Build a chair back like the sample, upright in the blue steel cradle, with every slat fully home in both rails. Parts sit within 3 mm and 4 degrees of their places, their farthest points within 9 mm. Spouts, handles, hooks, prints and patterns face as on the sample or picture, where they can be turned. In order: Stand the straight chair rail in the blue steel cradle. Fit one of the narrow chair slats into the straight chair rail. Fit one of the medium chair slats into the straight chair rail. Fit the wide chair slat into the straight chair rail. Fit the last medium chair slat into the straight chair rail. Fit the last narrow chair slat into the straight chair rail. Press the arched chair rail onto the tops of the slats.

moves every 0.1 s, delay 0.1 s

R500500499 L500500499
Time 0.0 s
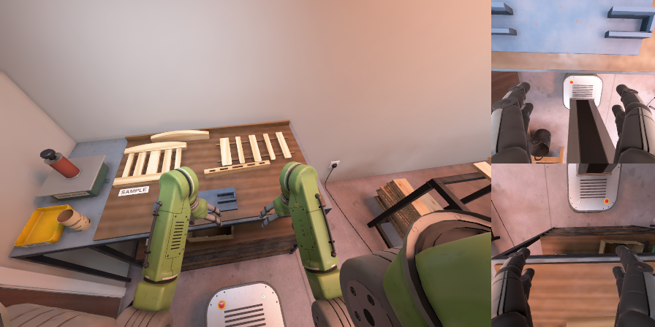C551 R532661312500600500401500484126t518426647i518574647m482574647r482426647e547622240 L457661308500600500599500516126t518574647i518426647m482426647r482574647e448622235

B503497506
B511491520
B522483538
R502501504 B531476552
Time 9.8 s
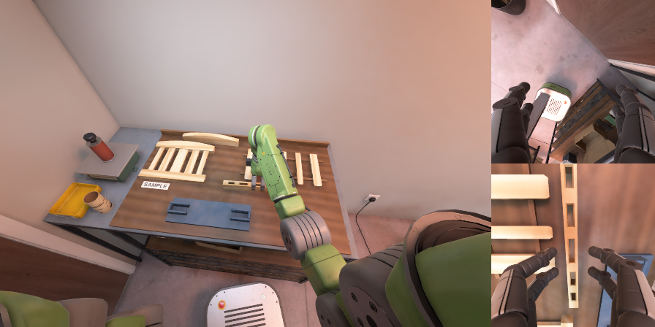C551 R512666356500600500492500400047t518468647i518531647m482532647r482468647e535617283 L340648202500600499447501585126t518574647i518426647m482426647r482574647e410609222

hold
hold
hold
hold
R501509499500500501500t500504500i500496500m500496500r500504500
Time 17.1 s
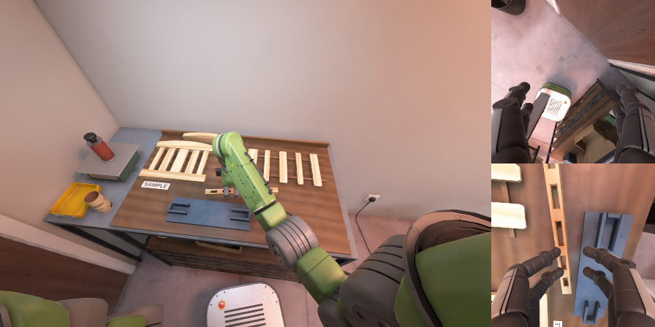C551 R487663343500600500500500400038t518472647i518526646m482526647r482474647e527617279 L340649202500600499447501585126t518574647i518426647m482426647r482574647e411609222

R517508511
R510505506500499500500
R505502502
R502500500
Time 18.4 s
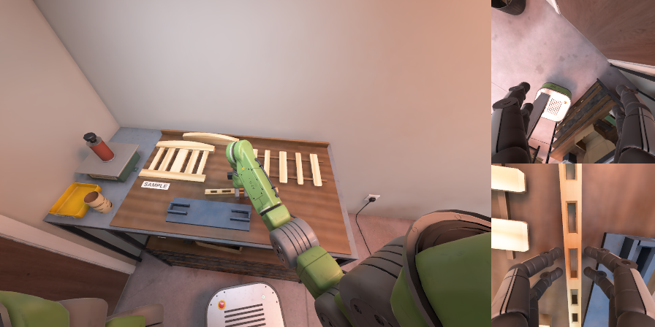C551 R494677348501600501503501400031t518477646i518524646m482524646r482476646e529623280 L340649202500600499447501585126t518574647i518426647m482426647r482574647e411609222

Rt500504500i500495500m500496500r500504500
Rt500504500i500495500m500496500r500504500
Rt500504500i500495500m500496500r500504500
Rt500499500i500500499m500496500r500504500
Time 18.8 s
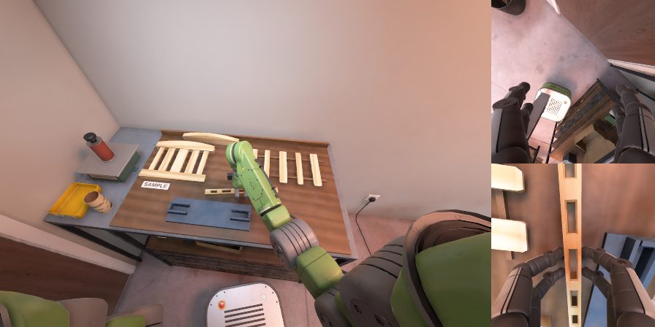C551 R494677348501600501503501400021t518481647i518519647m482519646r482481646e530624280 L340649202500600499447501585126t518574647i518426647m482426647r482574647e411609222

Rt500506498i500491497m500493498r500507498
Rt500519492i500473488m500475489r500525489
Rt500530485i500459476m500461477r500539477
Rt500532482i500456471m500457472r500543472
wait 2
R499495498r500541473
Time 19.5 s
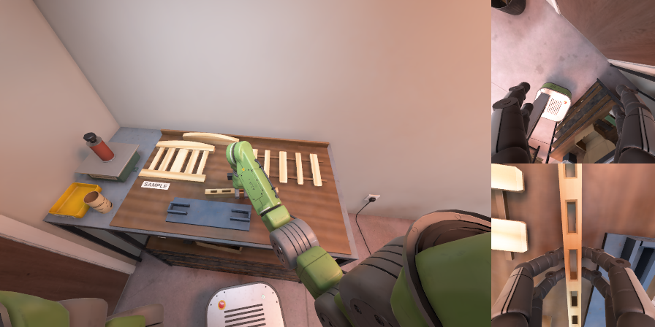C551 R494677348501600501503501400017t518484646i518517646m482517646r482484646e530624280 L340649202500600499447501585126t518574647i518426647m482426647r482574647e411609222

R497489496500501500500
R491482492500502500500
R484476488500502500500
R477473484500503500500
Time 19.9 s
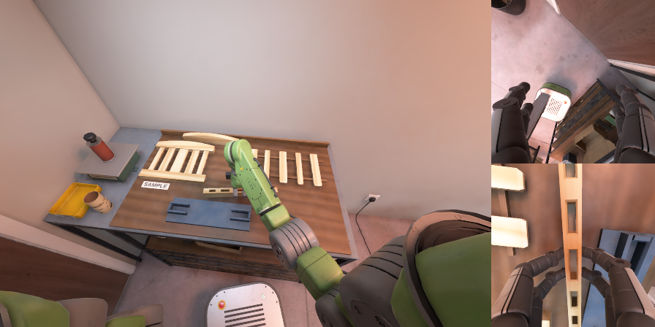C551 R492673347501600501502501400017t518484646i518517646m482517646r482484646e529622279 L340649202500600499447501585126t518574647i518426647m482426647r482574647e411609222

R472473480500503500500
R468477477499503500500
R465482475499504500500
R465489475499504501500
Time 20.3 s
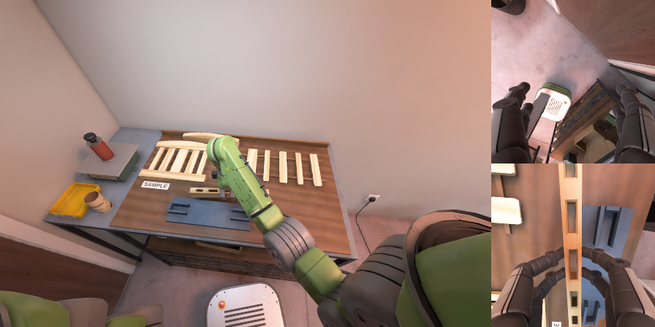C551 R480663339501600501498501400017t518484646i518517646m482517646r482484646e524618278 L340649202500600499447501585126t518574647i518426647m482426647r482574647e411609222

R466497476500504501500
R470505478500504501500
R476510482500503500500
R486511488499502500500
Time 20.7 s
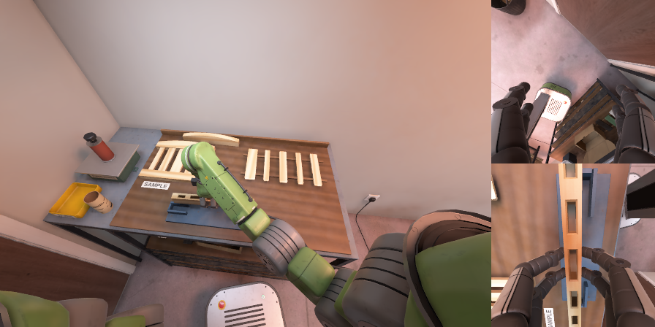C551 R465661329501600501491501400017t518484646i518517646m482517646r482484646e518618276 L340649202500600499447501585126t518574647i518426647m482426647r482574647e411609222

R493508494
R498504497500501501500
hold
R502499499500500501500
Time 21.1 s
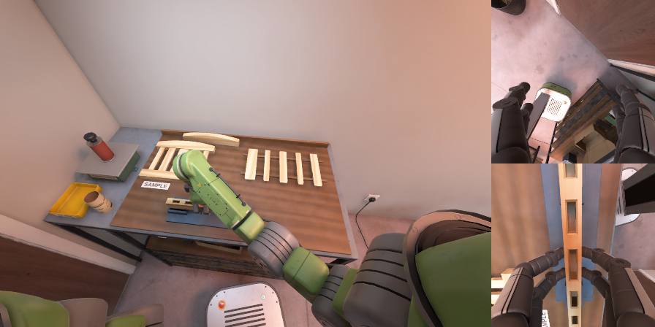C551 R461665326501600500489500401017t518484646i518517646m482517646r482484646e516620275 L340649202500600499447501585126t518574647i518426647m482426647r482574647e411609222

hold
R501500500
R501503500
R501506500
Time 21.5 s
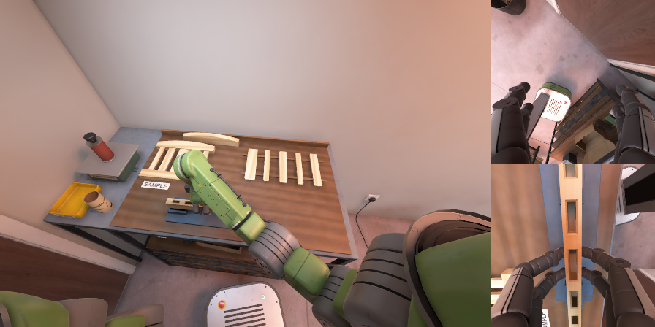C551 R461665326500600500489500401017t518484646i518517646m482517646r482484646e516620275 L340649202500600499447501585126t518574647i518426647m482426647r482574647e411609222

R501507500
R501507499
R501509499
R501512499
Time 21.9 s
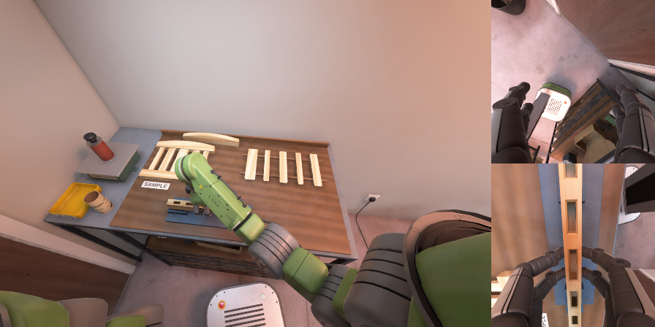C551 R461668326500600500489500401017t518484646i518517646m482517646r482484646e517622275 L340649202500600499447501585126t518574647i518426647m482426647r482574647e411609222

R501511499
R501510499
R500509499
R500509499
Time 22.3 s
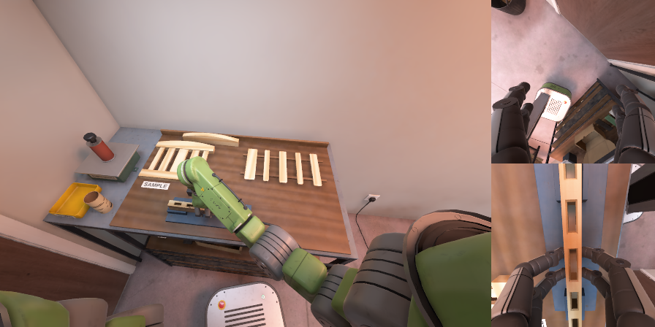C551 R460672326499600500489500401017t519484646i518517646m482517645r482484645e517624275 L340648202500600500447501585126t518574647i518426647m482426647r482574647e410609222

hold
hold
R501506499
R501504499
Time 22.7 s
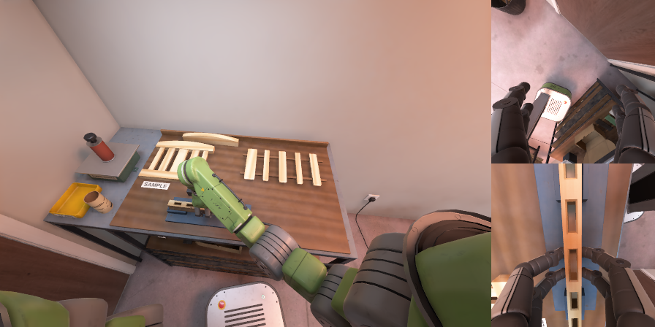C551 R460673327499600501489501401017t519484646i518517646m482517645r482484645e516624276 L340649202500600500447500585126t518574647i518426647m482426647r482574647e410609223

R501503499500500498500
R501503499500500498500
hold
hold
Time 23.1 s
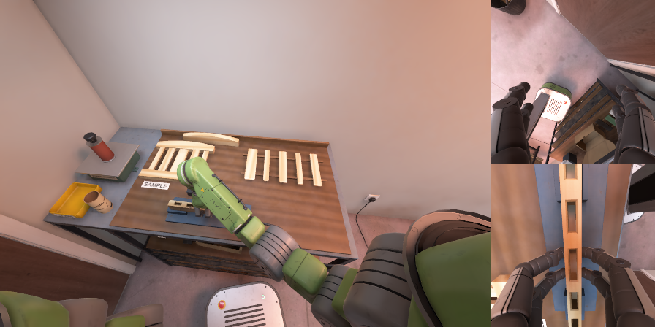C551 R461672326500600501489501401017t519484646i518517646m482517645r482484645e517624275 L340649202500600500447501585126t518574647i518426647m482426647r482574647e410609222

hold
R502500499500500499500
R503497499500500500500
R502496500500500499500
R501498499500500497500
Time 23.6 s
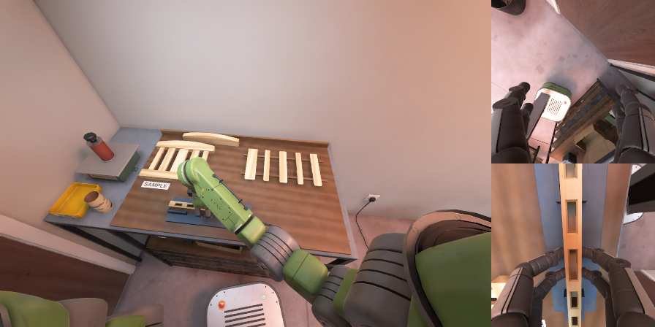C551 R461672326500600501489501401017t518484646i518517646m482517645r482484645e518624274 L340649202500600499447501585126t518574647i518426647m482426647r482574647e411609222

R500500499500500497500
R501501499500500497500
R501500499
hold
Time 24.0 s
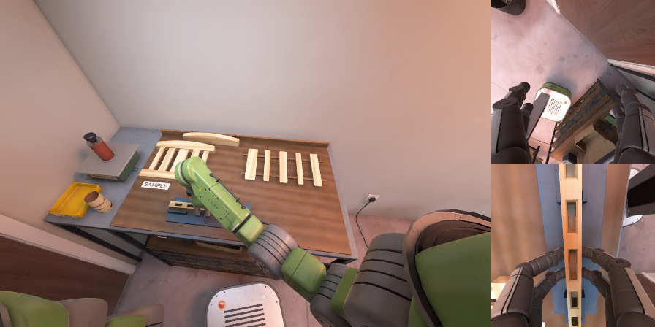C551 R461672326504600501489501401017t518484646i518517646m482517645r482484645e516623275 L340649202500600499447501585126t518574647i518426647m482426647r482574647e411609222

hold
hold
hold
R502501499500500501500
R503503499
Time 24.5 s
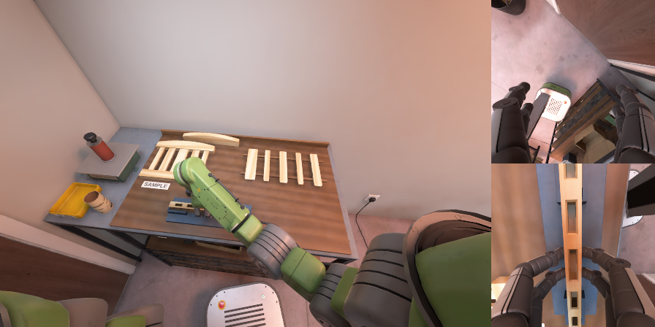C551 R461672326504600501489501401017t518484646i518517646m482517645r482484645e516623275 L340649202500600499447501585126t518574647i518426647m482426647r482574647e411609222

R503504499500500502500
R503505499
R503505499
hold
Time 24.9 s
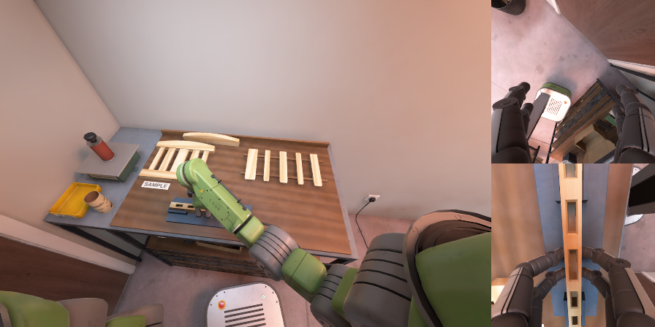C551 R461674326502600500489501401017t518484646i518517646m482517646r482484645e517624275 L340649202500600499447501585126t518574647i518426647m482426647r482574647e411609222

R502501499
hold
hold
R501499499
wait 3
Rt500519491i500471486m500472486r500527486
Rt500503499i500494499m500495499r500505499
Rt500499500i500501500m500501500r500499500
Rt500499500i500501500m500501500
Rt500499500i500501500m500501500r500499500
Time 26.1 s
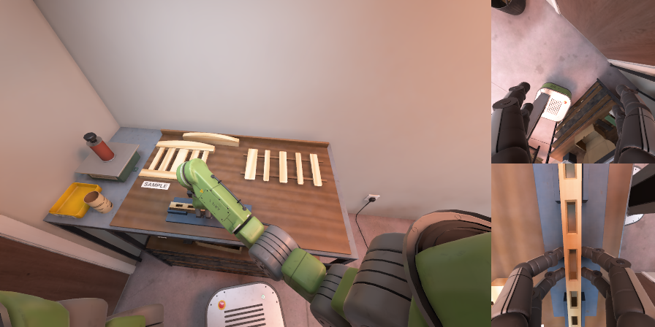C551 R461674326502600500489501401021t518481646i518519647m482519646r482481646e517624275 L340649202500600499447501585126t518574647i518426647m482426647r482574647e411609222

Rt500498500i500502500m500502500r500499500
Rt500493500i500508500m500507500r500493500
Rt500487500i500515500m500514500r500485500
Rt500488500
Ri500508500
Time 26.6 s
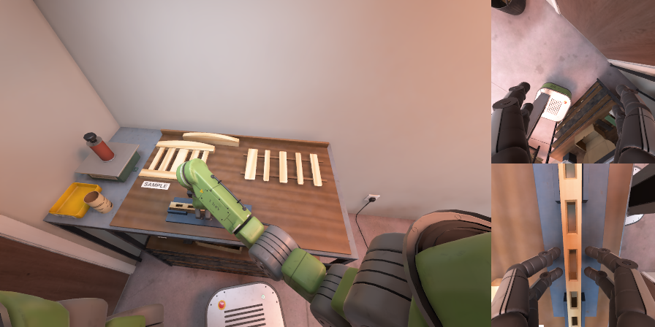C551 R461674326502600500489501401042t518471646i518529647m482528646r482472646e517624275 L340649202500600499447501585126t518574647i518426647m482426647r482574647e411609222

Rr500497500
hold
R501500500
R502501499
R502500499
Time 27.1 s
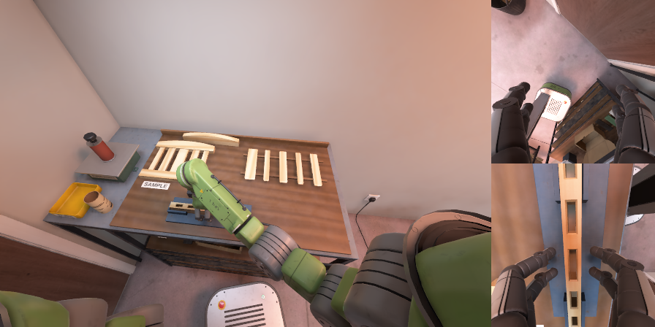C551 R461674326502600501489501401051t518466646i518534647m482534646r482466646e517624275 L340649202500600499447501585126t518574647i518426647m482426647r482574647e411609222

R502496499
R502490500500499501500
R503483501500496501500
R507477504500493500500
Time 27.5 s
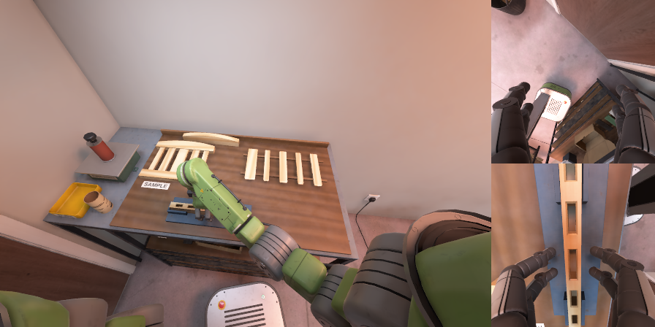C551 R462673326502600501490501401051t518466646i518534647m482534646r482466646e517624275 L340649202500600499447501585126t518574647i518426647m482426647r482574647e411609222

R512471509500488500500
R517469515500485500500
R523472520500483500500
R528477524500482500500
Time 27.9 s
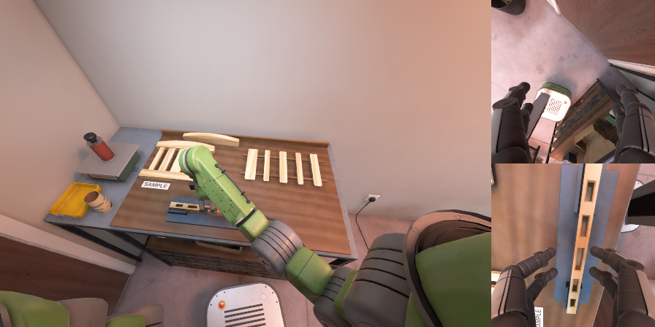C551 R466661330501600501506501400051t518466646i518534647m482534646r482466646e518618276 L340649202500600499447501585126t518574647i518426647m482426647r482574647e411609222

R531482526500481500500
R532486527500481499500
R532490527500481499500
R532493527500481500500
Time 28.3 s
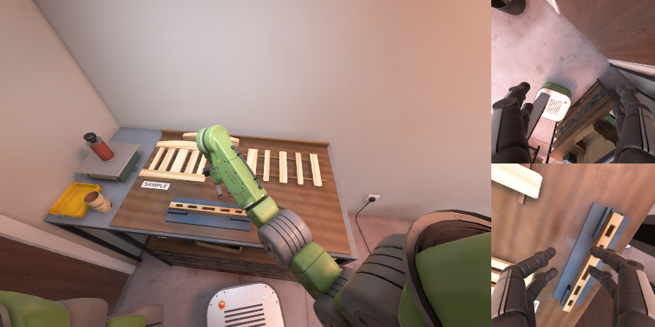C551 R478653341501600501533500406051t518466646i518534647m482534646r482466646e522611281 L340649202500600500447501585126t518574647i518426647m482426647r482574647e411609222

R532495526500482500500
R532498525500482500500
R532500526500481500500
R532502526501481500500
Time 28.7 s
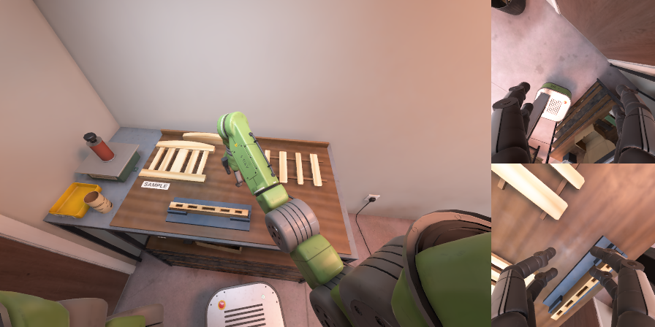C551 R491651353500600500558500418051t518466646i518534647m482534646r482466646e526607286 L340649202500600500447501585126t518574647i518426647m482426647r482574647e411609222

R531503525501482500500
R531505525500482500500
R531508525500481500500
R531510525501481500500
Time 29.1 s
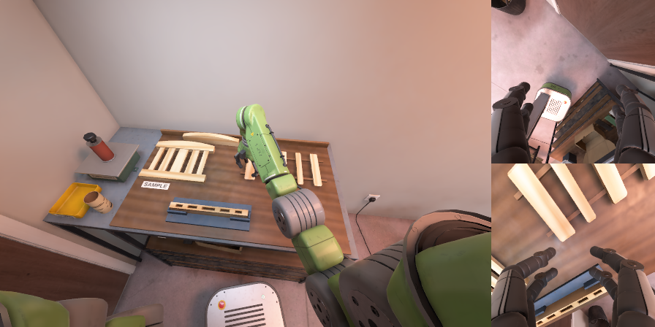C551 R504653364500600500578500437051t518466646i518534647m482534646r482466646e530604293 L340649202500600500447501585126t518574647i518426647m482426647r482574647e411609222

R530513524501482500500
R529516523501482500500
R526520521501482500500
R523523519501482500500
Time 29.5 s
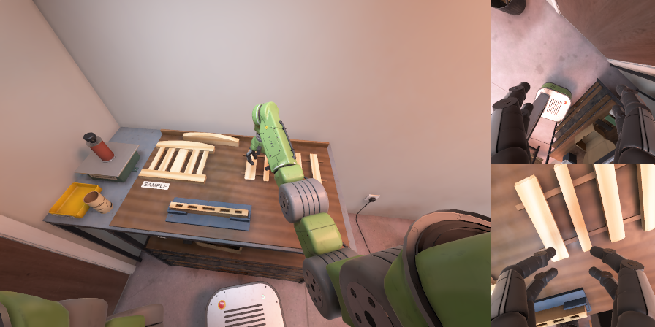C551 R517659375500600500592500461051t518466646i518534647m482534646r482466646e534603300 L340649201500600500447501585126t518574647i518426647m482426647r482574647e411609222

R517523514500484501500
R512521509500487500500
R507516505501491500500
R503510501501495500500
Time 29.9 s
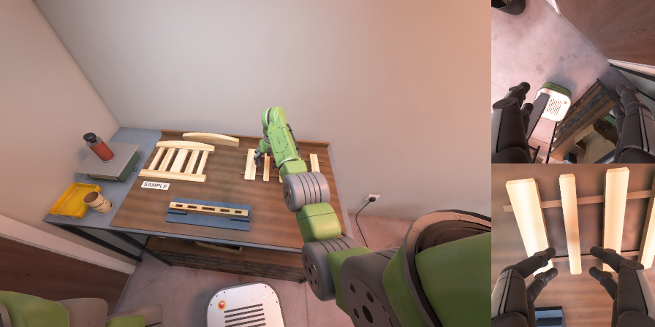C551 R524669382500600499599500484051t518466646i518534647m482534646r482466646e537604306 L340649201500600499447501585126t518574647i518426647m482426647r482574647e410609221

R502503499501498500500
R501500499
hold
hold
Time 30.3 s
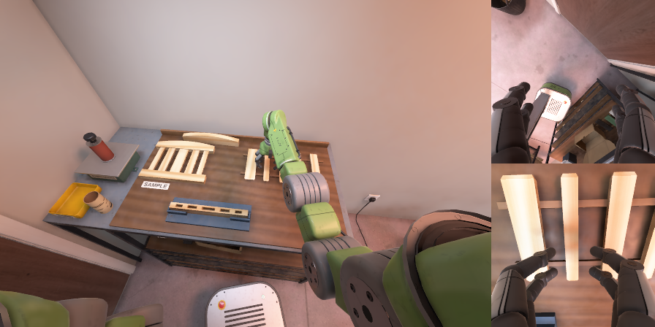C551 R525672382500600500599500489051t518466646i518534647m482534646r482466646e537605306 L340649201500600500447501585126t518574647i518426647m482426647r482574647e411609222

R500508502t500504500i500495499m500496500r500504500
R500516505i500495499m500495500
R500518504t500505500i500495500r500504500
R501515503t500505500i500496500m500495500r500504500
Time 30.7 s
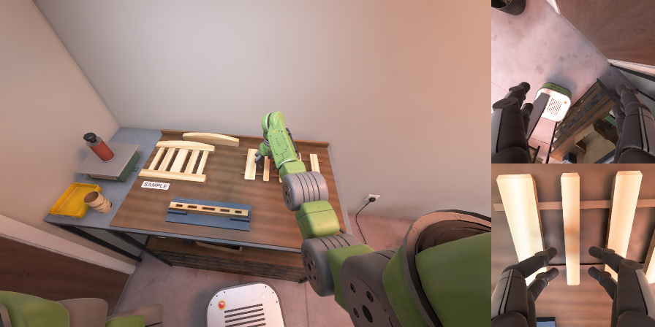C551 R525675384500600500599500489045t518469646i518531646m482531646r482469646e537606308 L340649201500600499447501585126t518574647i518426647m482426647r482574647e411609222

R501511500t500505500i500496500m500495500r500504500
R501505499t500505500i500496500r500504500
Rt500505500i500496500m500496500r500504500
Rt500504500i500496500m500496500r500504500
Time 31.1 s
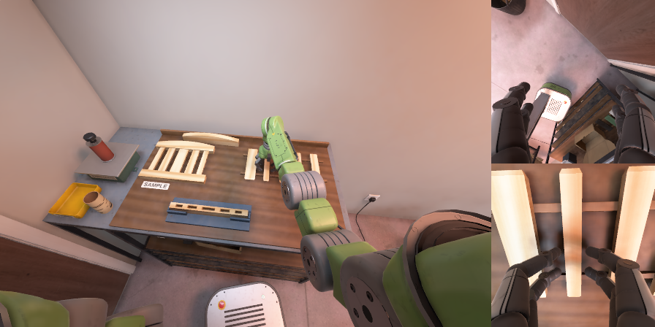C551 R525680384500600500599500489035t518475646i518526646m482526646r482473646e537608309 L340649201500600499447501585126t518574647i518426647m482426647r482574647e411609221

Rt500504500i500496500m500496500r500504500
Rt500504500i500496500m500496500r500504500
Rt500504500i500496500m500496500r500504500
Rt500502500i500496500m500496500r500504500
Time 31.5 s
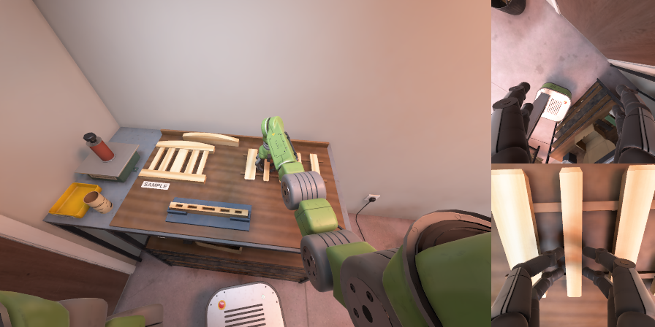C551 R525680385500600500599500489025t518480646i518522646m482521646r482478646e537608309 L340649201500600499447501585126t518574647i518426647m482426647r482574647e411609222

Rt500499500i500501500m500501500r500504500
R501499499501500500500t500501500i500499500m500499500r500499500
R499495498502500500500t500514495i500482493m500482493r500516494
R497488496505500499500t500526488i500465483m500465482r500533483
